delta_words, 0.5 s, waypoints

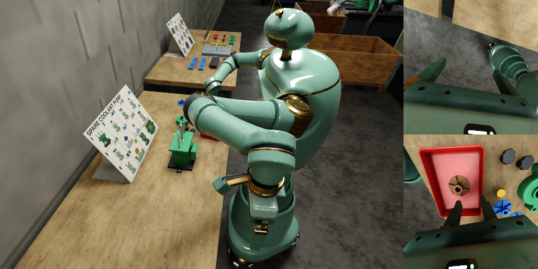R 65 787 1126, 0 100 0, -99 0 16, 42. L 126 493 308, 0 100 0, 10 0 99, 110. Base. Camera 853, 1 63 78, 100 -2 0

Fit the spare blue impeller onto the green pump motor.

R left 111 up 1 away 164 cw 1 L right 0 B500500500
